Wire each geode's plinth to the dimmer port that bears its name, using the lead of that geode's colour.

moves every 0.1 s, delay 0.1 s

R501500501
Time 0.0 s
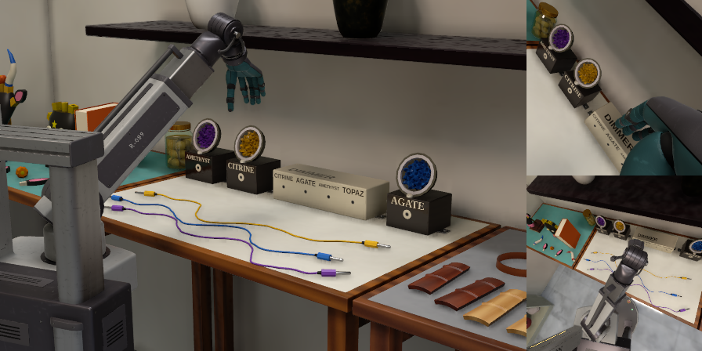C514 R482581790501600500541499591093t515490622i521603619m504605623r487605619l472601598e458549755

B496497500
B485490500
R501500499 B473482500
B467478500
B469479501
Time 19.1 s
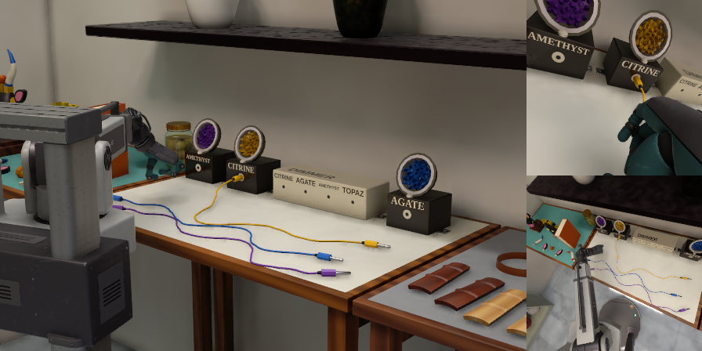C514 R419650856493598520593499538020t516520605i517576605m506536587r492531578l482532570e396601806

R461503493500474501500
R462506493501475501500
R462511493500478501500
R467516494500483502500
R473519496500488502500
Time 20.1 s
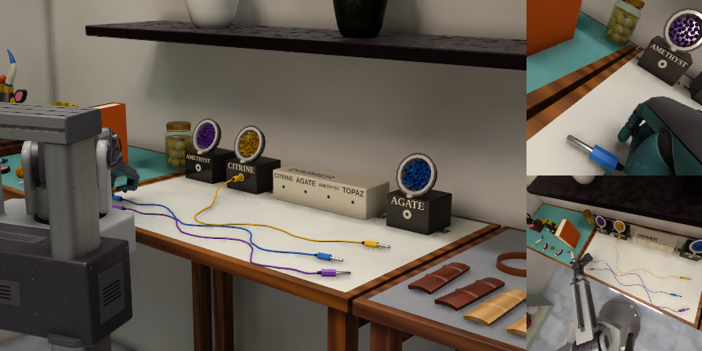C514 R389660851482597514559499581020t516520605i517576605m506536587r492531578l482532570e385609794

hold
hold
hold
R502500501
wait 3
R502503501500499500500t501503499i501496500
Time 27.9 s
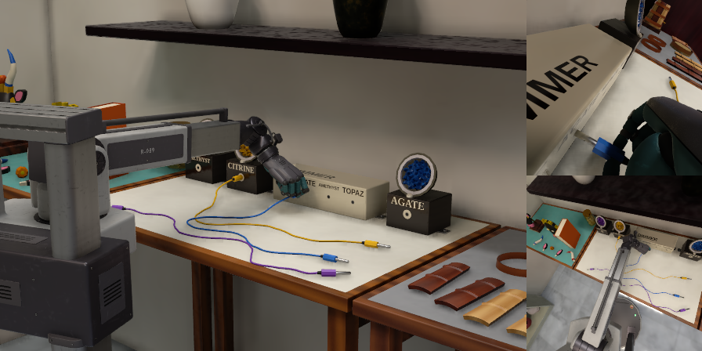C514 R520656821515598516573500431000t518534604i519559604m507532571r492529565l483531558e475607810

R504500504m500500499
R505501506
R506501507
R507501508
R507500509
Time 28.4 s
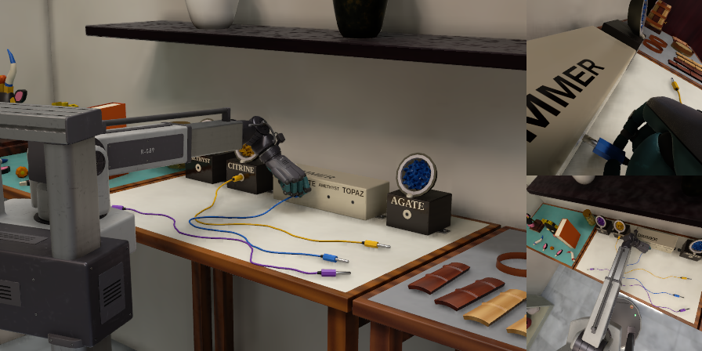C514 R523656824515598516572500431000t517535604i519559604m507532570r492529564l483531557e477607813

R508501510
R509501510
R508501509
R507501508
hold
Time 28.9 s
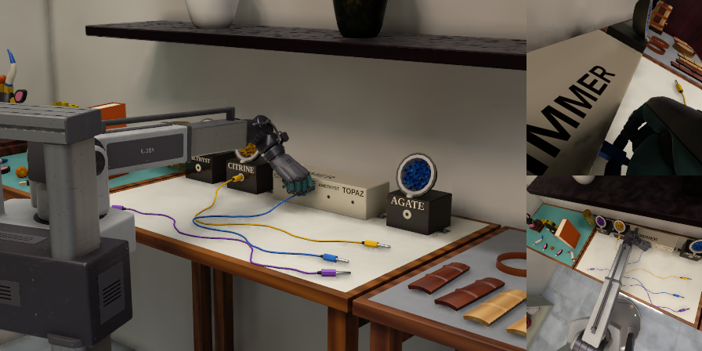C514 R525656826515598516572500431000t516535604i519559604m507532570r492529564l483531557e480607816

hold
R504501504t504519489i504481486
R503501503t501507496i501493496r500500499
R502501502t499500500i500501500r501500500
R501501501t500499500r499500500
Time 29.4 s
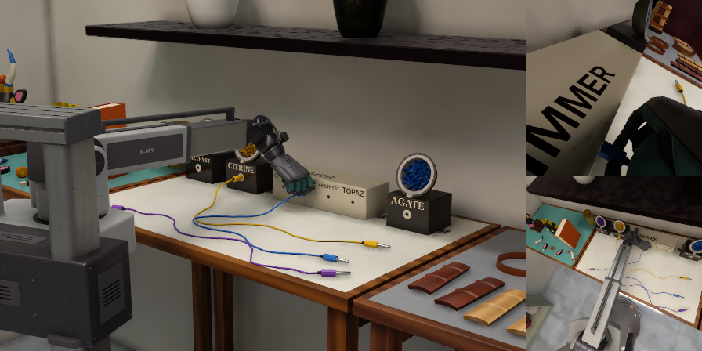C514 R525656826516597516572500431000t516535604i518561604m507532570r492529564l483531557e479607815

Rt500499500r499500500
R501501500t500498500i500499500
R499496498t500496501i500502500
R496489494t500493500i499506501m500500504r500500503l500500502
R494480485500503500500t501490498i499510500m500502509r500499505l500500505
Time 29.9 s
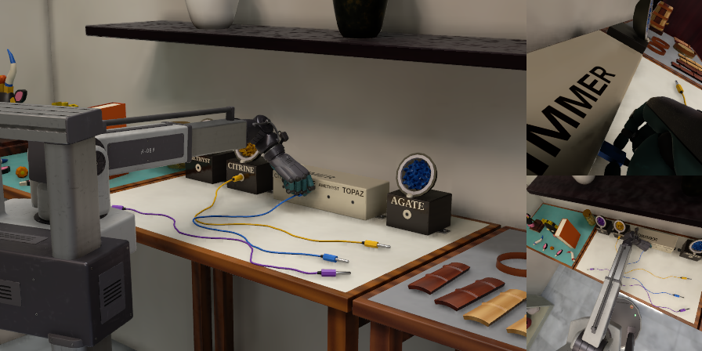C514 R525654826515598516573500431002t515531605i518563605m507532570r492529565l483530557e478605814

R495475476500506500500t501490500i499511500m500502511r499502509l500501510
R505483465500513500500t501494501m499503510r499502507l500501506
R516495457499519500500t500497501m499502507
R523501455499522500500m500502505r500501503l500501502
R525503454500524500500m500501503r500501503l500501502
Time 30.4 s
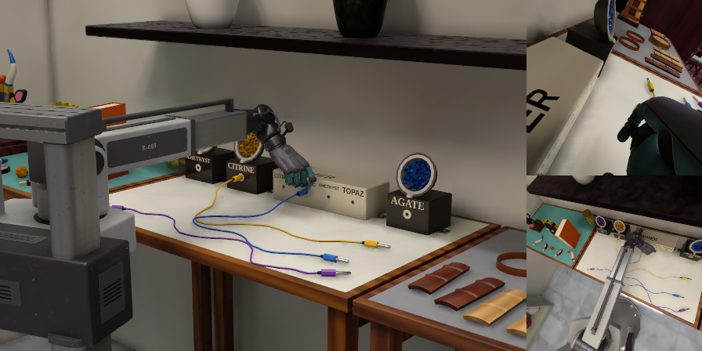C514 R527646808519597512555500417020t516521605i517575605m506535584r491531575l482531565e485599803

R526504453500524500500l500501502
R525504454499523500500l500501504
R525504455499523500500r500500501
R525504454499524500500l500500502
R525504454499524500500l500500501
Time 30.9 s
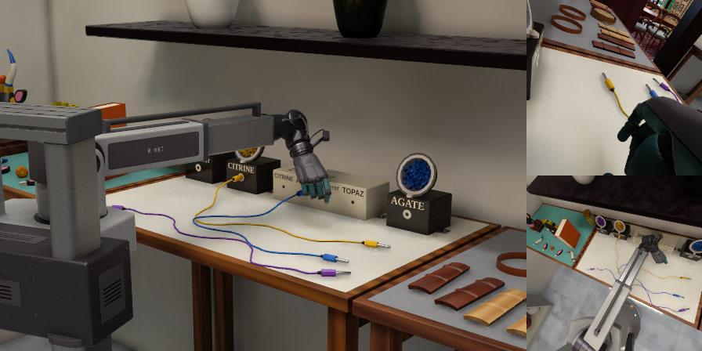C514 R541648781522597503513501401020t516520605i517575605m506536586r491532578l482532570e505601789

R525504455499523500500l500500501
R525504455500523500500
R525504455500523500500
R524507458499520500500
R521511462499517500500
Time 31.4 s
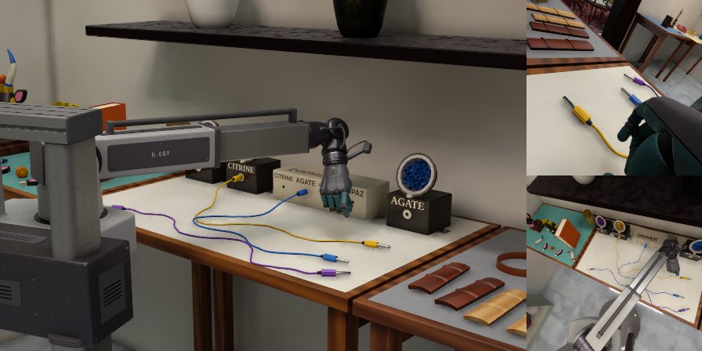C514 R555651755521598494469501405020t516520605i517575605m506536586r491531579l482532570e529603772

R517515468499513500500
R514518475500508500500
R509516483500505500500
R505511490
R503505496
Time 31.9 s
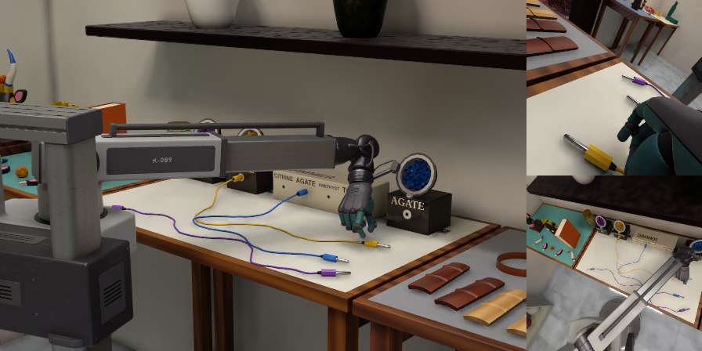C514 R562659740519598490452500412020t516520605i517575605m506536586r491531579l482532570e540610761

hold
R500500501
hold
R499500501500501500500t501501499i500498500
R499503502t501504499i500495500
R499507502499501500500t501505499
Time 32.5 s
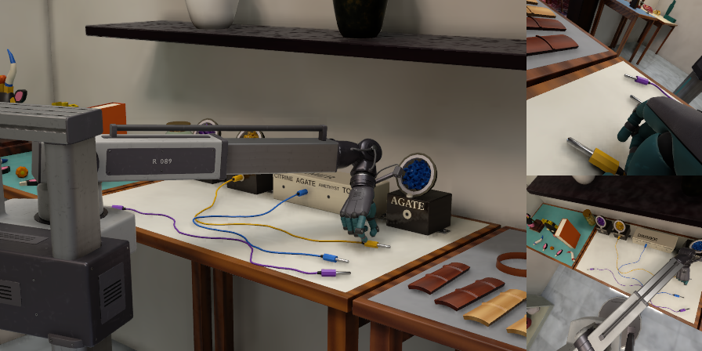C514 R563661739519598490451500413018t517522605i517574605m506536586r491531579l482532570e540611761

R499510502499501500500t500505499i500495500
R499510502500501500500i500495500
R499508502t500502500i501495500
R500505501t500502500i500495499
Rt501502500i501495499
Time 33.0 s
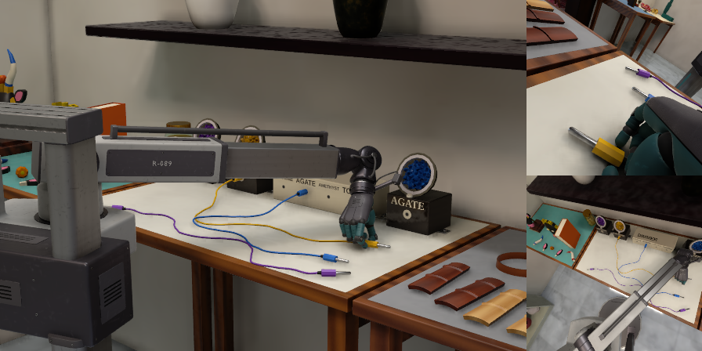C514 R562665740519598489450500413009t517527604i518566605m506536586r491531579l482532570e540615762

Rt500503500i500495499
Rt500503500i501496499
Rt500503500i501496499
Rt500503500i501496499
Rt500501500i499500500
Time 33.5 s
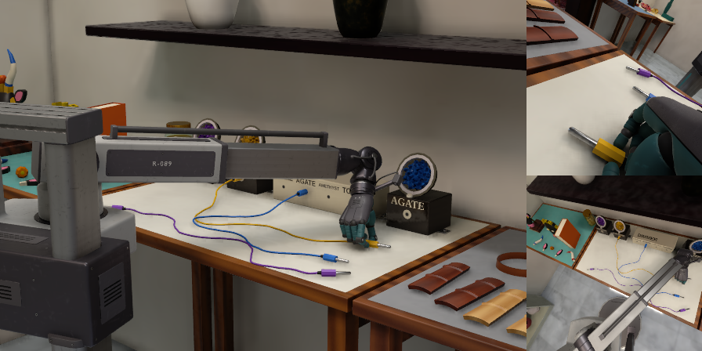C514 R562665740519598489450500413002t518531604i519560604m506536586r491531579l482532570e540615762

Rt500502499i500498499m500500499r500499498l501500500
R499499501t501505497i501495497m500498496r500499496l501499497
R498495503t501507497i502492496l501499496
R496488505500498500500m500498496r500499496l502499496
R493477509500496500500t500507497i501491496m500498496r500499496l502500496
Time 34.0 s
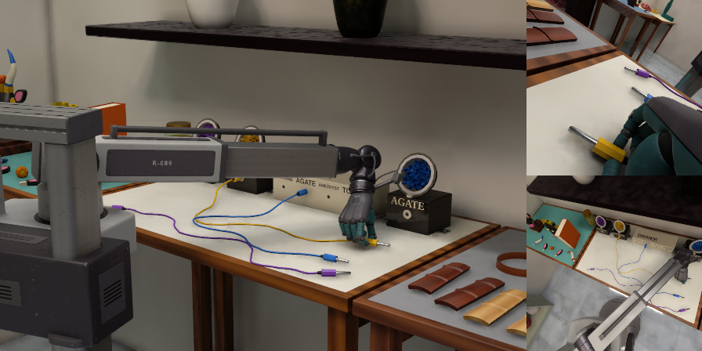C514 R561663741519598489451500413000t518533604i520560604m506534583r491530575l483531566e539613762

R488469514500494500500m500499496r500499496l501500496
R481471522499491500500m501499496r500499496l501499496
R474478530499487500500m501499496r500499496l500499496
R470487536500484500500m500499496r500499496l500500497
R467495539500483500500i502491495m500499496r500499496l500500498
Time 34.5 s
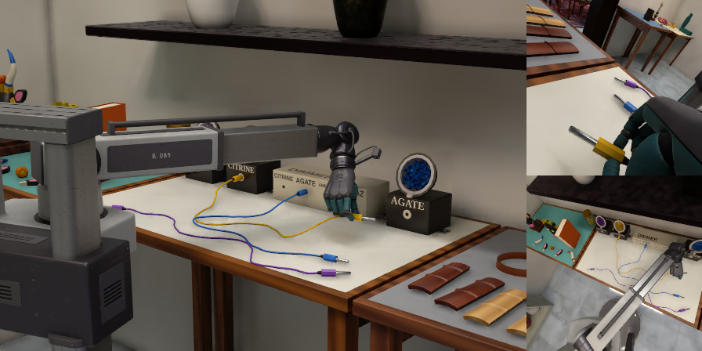C514 R550650754521597493470500405000t518534604i518560604m507532576r492529570l484530560e522602773

R466500539500483500500m500499496r500499496l500501498
R466501539500482500500m500500496r500500496
R466500540500482500500
R466499540501483500500
R466499539501483501500m500500498r500500497
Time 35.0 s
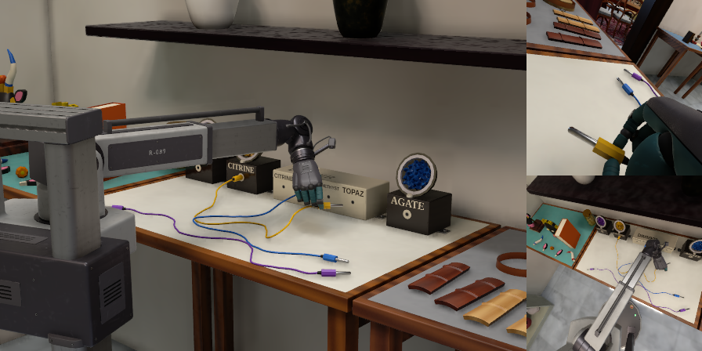C514 R531649777523597500504500400000t518534604i519560605m507532571r492528566l483531557e496602788

R467500538500482501500
R467500539500482500500
R466500540500482500500
R467500540501482501500
R467499539501483501500
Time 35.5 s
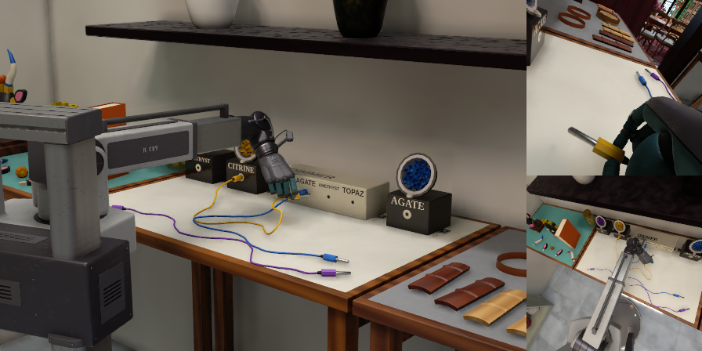C514 R512649799521597508538499407000t518534604i519560605m507532570r492528565l483531557e472601800

R467499539500483500500
R468500539500482500500
R472503539501483501500
R479505539501484501500
R492510535501487500500
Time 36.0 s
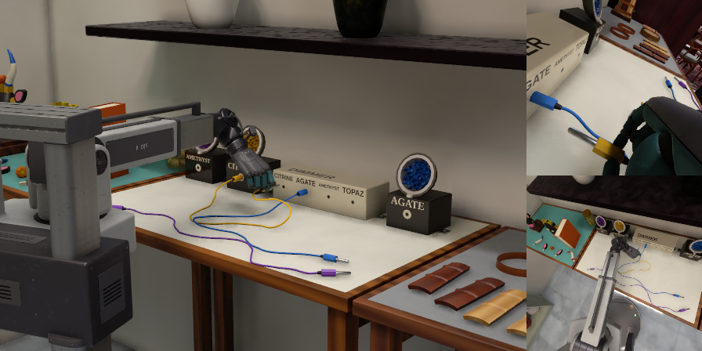C514 R496650821517598514565499424000t518534604i519560605m507532570r492528565l483531557e454602811

R505514529501491500500
R510512520501495501500
R510508511500497500500
R506504505500499500500
R502502501
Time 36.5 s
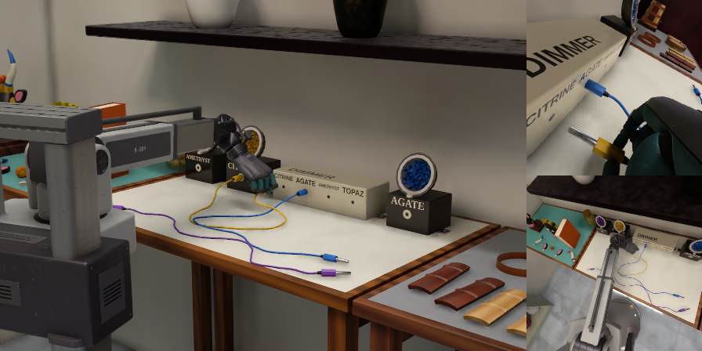C514 R499655831516598516573499431000t518534604i519560605m507532570r492528565l483531557e456607818

hold
hold
R503499502
R505499504500501500500
R507500506500502501500
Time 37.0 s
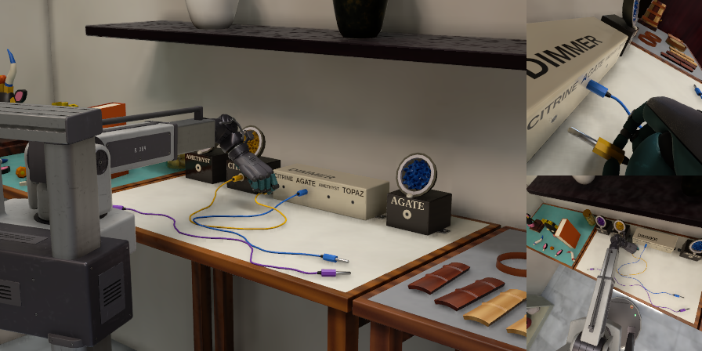C514 R500655832516597516572500431000t518534604i519560605m507532570r492528565l483531557e457606819

R509501508500502501500
R509501508
R507500507
R505500506
R504500504
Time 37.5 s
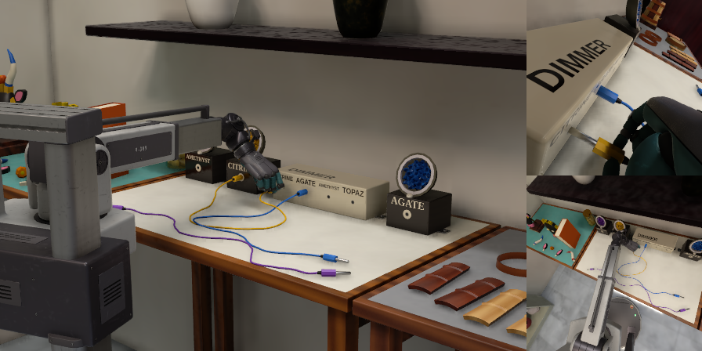C514 R504656835515598515571500429000t518534604i519560605m507532570r492528565l483531557e461606823

R503500502
hold
hold
hold
Rt501512493i503484489m500501502r500501499l501500502
R501500501t502520487i505478482
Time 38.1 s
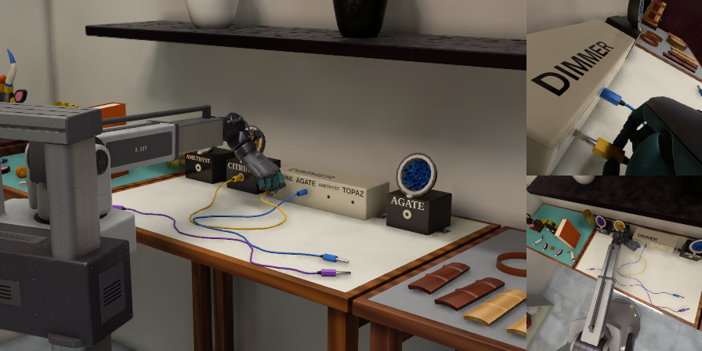C514 R504656836515598516571500429000t518534604i519560604m507532570r492528565l483531557e462606823

R502500501t502523485i505476480
R502500502t503524484i506476479m500500499r500500498l500500501
R503500503i506477480
R504500504l501500500
R505500505
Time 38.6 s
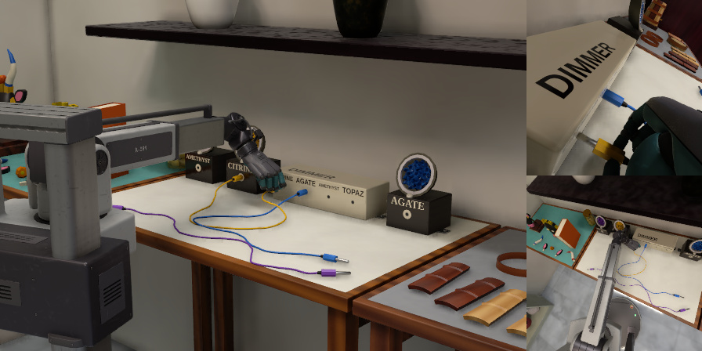C514 R506655837515598516571500429000t517534604i519559604m507533570r492529565l483531557e463607825

R507500507
R508501508
R508501508
R508501509
R508501509
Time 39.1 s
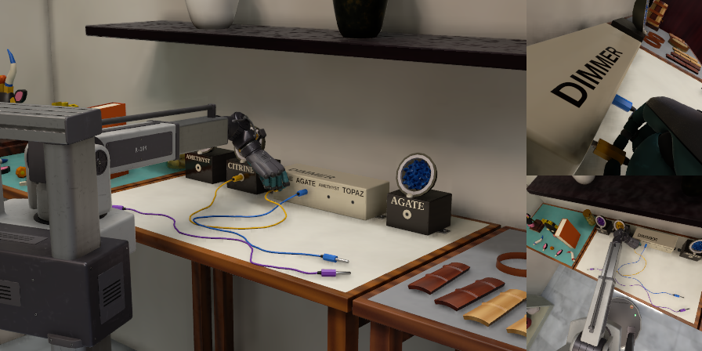C514 R509656840515598516571500429000t517535604i519559604m507533570r492529565l484531557e466607828

R507501508499500500500
R506500507
R506500506
hold
hold
R504501504t503513493i503487492l500499500
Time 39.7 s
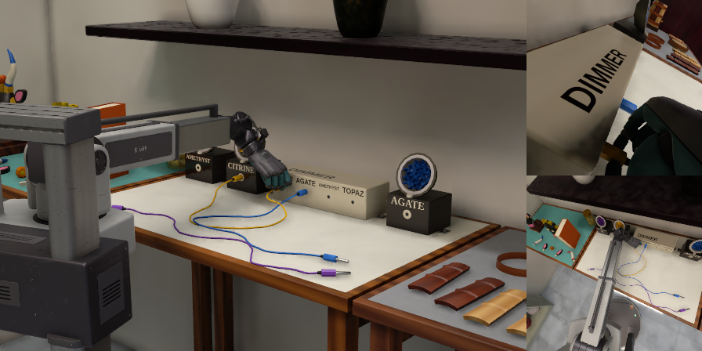C514 R510656841516598515570500429000t515535604i519559604m507533570r492529565l484531557e467607830

R502501503t501500500i500499500r500501500l501500500
R502500502t500499500i500501500r500500501l500501500
R501501500r500500501l500501500
R501501500t500499499r500500499
R501500500t500499500i500500499r500500499
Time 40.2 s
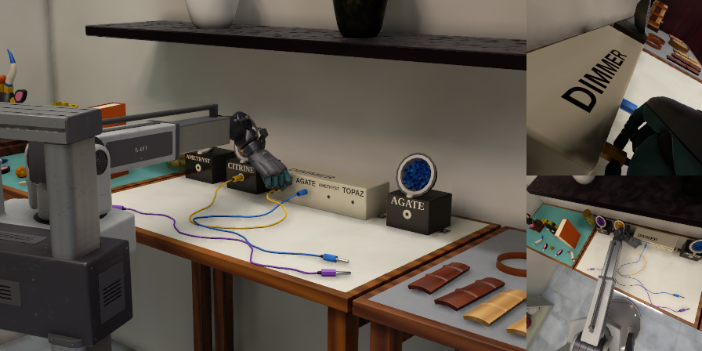C514 R509656841516598515570500429000t515533605i518562605m507533570r493529565l483532556e467607829

R499495498t500495500i499504500m500500501r499500500l500500501
R496489494t501491499i499509500m500502505r499501506l500499506
R492481486500502501500t501488500i498511501m500501510r499501507l500500506
R492476477500504500500i499509501m500500509r500501504l499500507
R499482465500509500500t500496501m499502510r500501503l500500506
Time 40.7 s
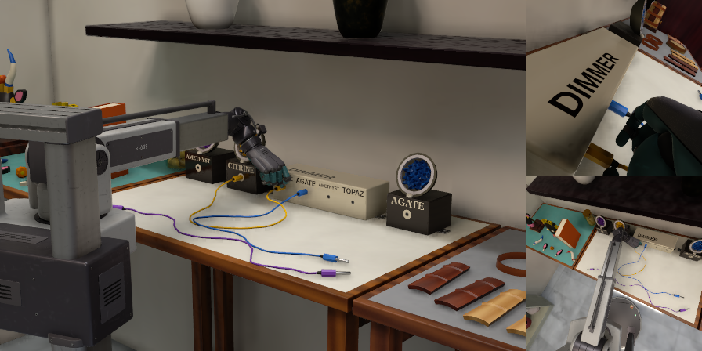C514 R507649837515598515569500428015t516523604i517572605m507534577r492530571l483531562e464600824

R506492455500514500500m499503507r500501503l500500506
R511499451500516500500
R513502450500517500500m500501503r499501503l500501503
R513503450499517500500r499501503l500501502
R513503450499518500500l500501502
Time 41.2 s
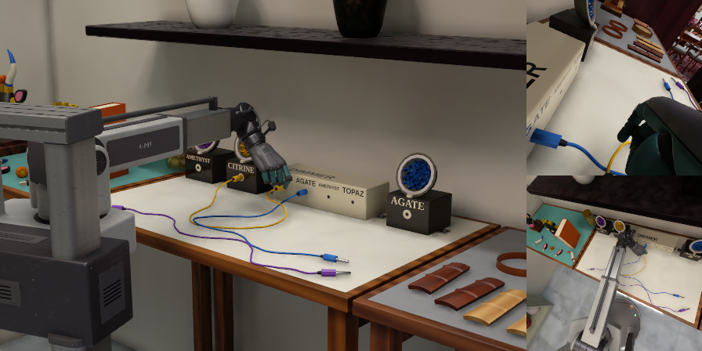C514 R511646811519598511547501412020t516520605i517575606m506536586r491531576l482531568e471599806

R513503451499518500500r500500501l500501502
R513503451499517500500
R514503450499518500500
R514503450500518500500
R514503450500517500500
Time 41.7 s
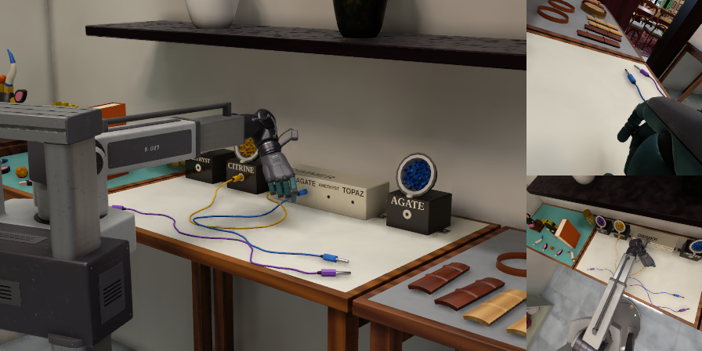C514 R518648782522598504515501401020t516520605i517575606m506536587r491532578l482532570e483600788

R513502451499517500500
R513502451499517500500
R513503451499517500500
R513503451499518500500
R513503451499518500500
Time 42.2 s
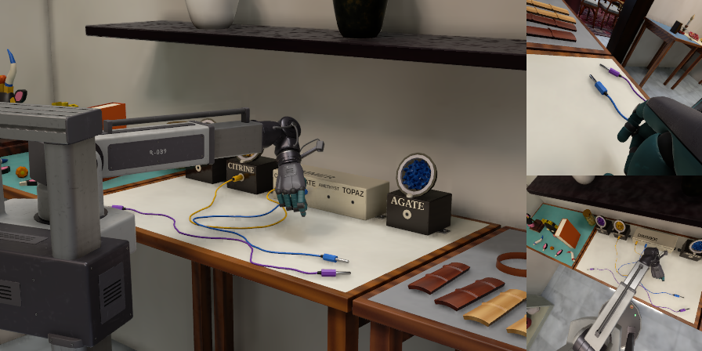C514 R525649754522598497482501402020t516520605i517575606m506536587r491532578l482532570e496601767

R514503451499517500500
R513503452499517500500
R512506456499515499500
R511511460499513499500
R509515467499510500500
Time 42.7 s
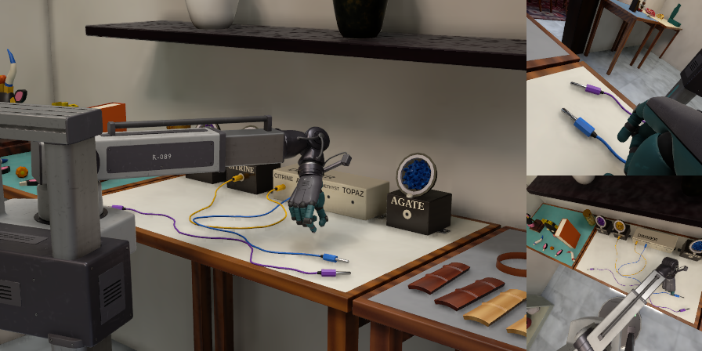C514 R531652727520597490452501412020t516520605i517575606m506536587r491532578l482532570e509604747

R508518473499507500500
R505515482500504500500
R503510489500502500500
R501506496499501500500
R500502500
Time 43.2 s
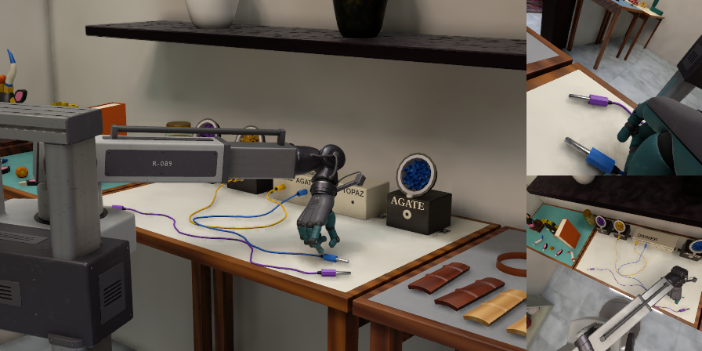C514 R534660715519597488444500417020t516520605i517575606m506536587r491532578l482532570e514610738

hold
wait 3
R500499502
hold
hold
hold
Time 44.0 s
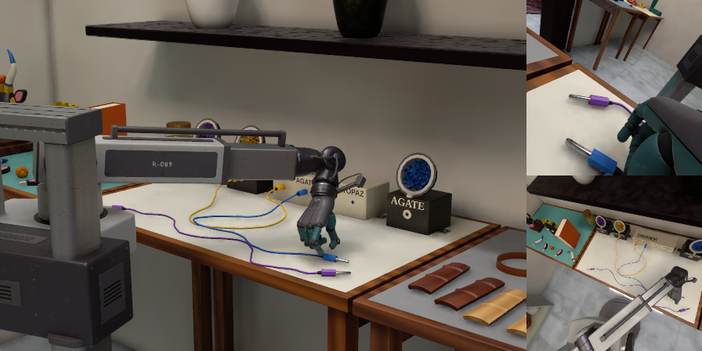C514 R534660715519597487444500417020t516520605i517575606m506536587r491532578l482532570e514610739

R500504502t501503499i500496500
R501509502500501500500t501504499i500495500
R501511502t501504499i501495500
R500510502500501500500t501504499i501495499
R500508501i501495500
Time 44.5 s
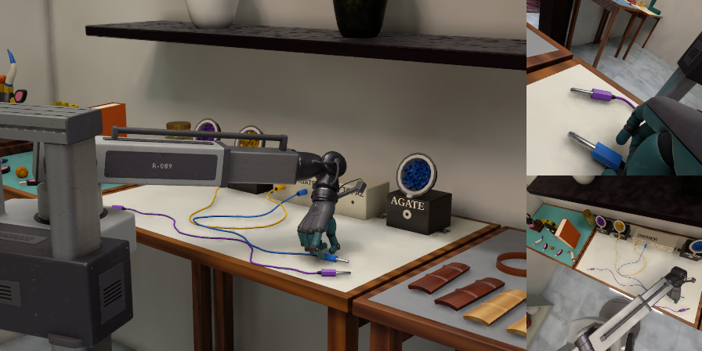C514 R534664715519597487442500418013t517525604i518569605m506536587r491532578l482532570e514613739

R500506501t500503500i500495499
Rt500503500i500495499
Rt500503500i500495499
Rt500503500i501496500
Rt500503500i501496499
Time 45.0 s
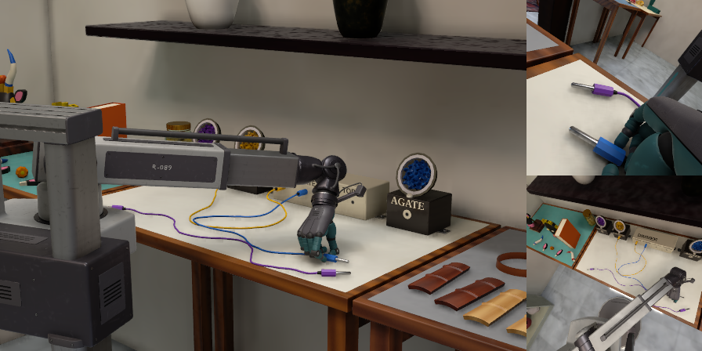C514 R534665715519597487442500418004t518530604i518562604m506536587r491532578l482532570e514615739

Rt500503500i501496499
Ri500498499
Rt500502499i500498499m500500499
R500499501t501505497i501495497m500498496r500499496l501499497
R501494502500499500500t501506497i502492496l502499496
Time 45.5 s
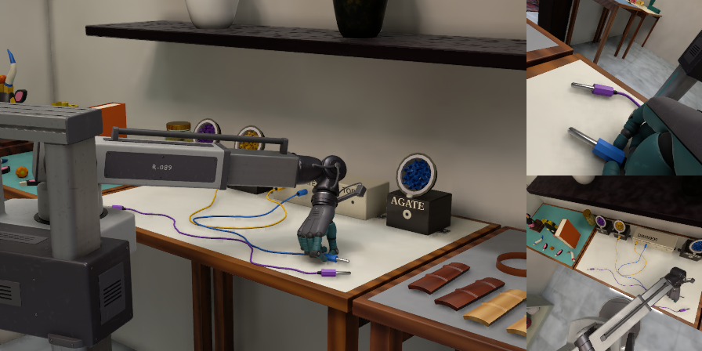C514 R534665715519597487442500418001t518532604i519560604m506536586r491531577l482532569e514615739

R503486503500497500500i501492496m500498496r500499496
R506475506500493500500t500507497i501491495m500498496r500499496l502500496
R511467511500488500500m500498496r500499496l501500496
R517472517500482500500m500499496r500499496l501499496
R521483520500477500500m500499496r500499496l501499496
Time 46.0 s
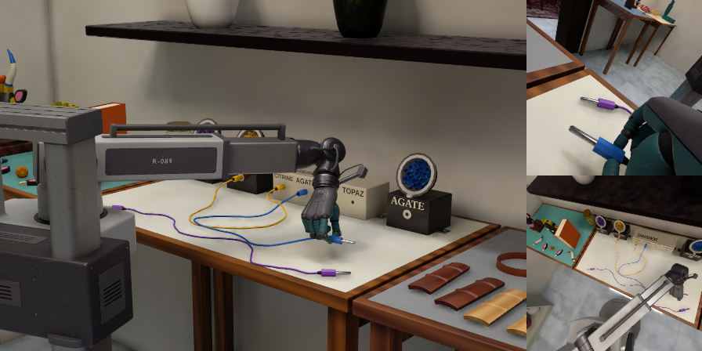C514 R539652720520598491459500409000t518534604i519560604m507533579r491530572l483531562e514604743

R523492522500474500500m500499496r500499496l501500496
R524497523500473499500m500499496r500499496
R524499523500473499500m500499496r500499496l500500498
R524499523500473499500m500500497r500500496l500500499
R525499523500473499500
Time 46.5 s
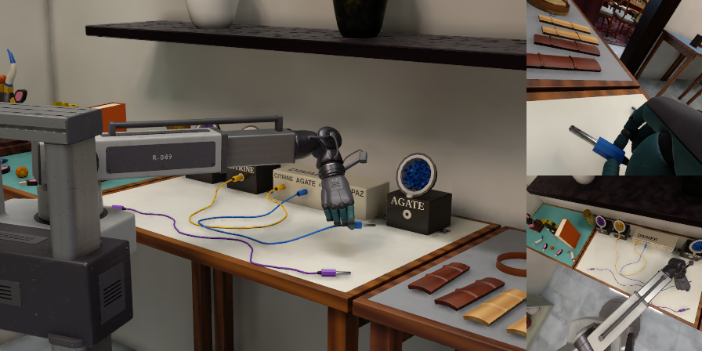C514 R553650732522598502508500400000t518534604i519560604m507531573r492528567l483531557e513602749

R525499523500473499500m500501498r500500497
R525500523500473499500
R525500523501473500500m500501498r500500497
R526502524501474500500
R526505525501476499500
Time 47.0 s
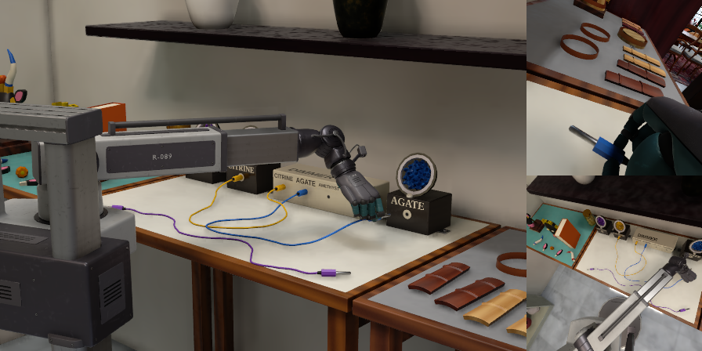C514 R567650745518598512556500417000t518534604i519560604m507533571r492528565l483531557e516601751

R525510525501482499500
R523513523501488499500
R517512519501492499500
R510510513500496499500
R505506506
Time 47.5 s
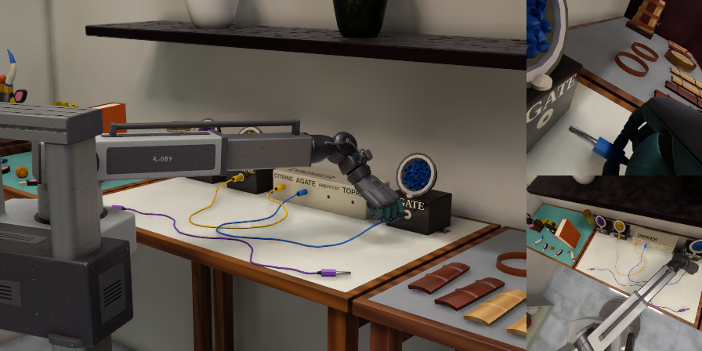C514 R578655756516597516573500431000t518534604i519560604m507533570r492528565l483531557e524606755

hold
hold
hold
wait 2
R501500503
R504500506500499501500
